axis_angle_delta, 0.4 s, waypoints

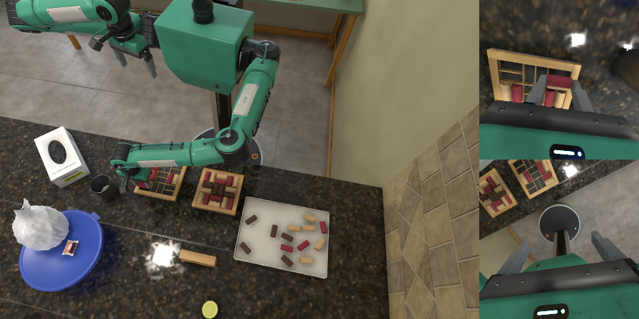R 355 -101 435, 0 0 -100, -10 -99 0, 110. L 603 -68 66, 2 -1 -100, 15 -99 1, 44. Base. Camera 886 453 1049, -47 -17 -87, -36 93 0

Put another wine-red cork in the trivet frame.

right position: 0.0 0.0 0.0; rotation: -0.98 0.20 0.03 0.1
left position: 0.1 0.0 -1.8; gripper: 4.0
base: 0.0 0.0 0.0
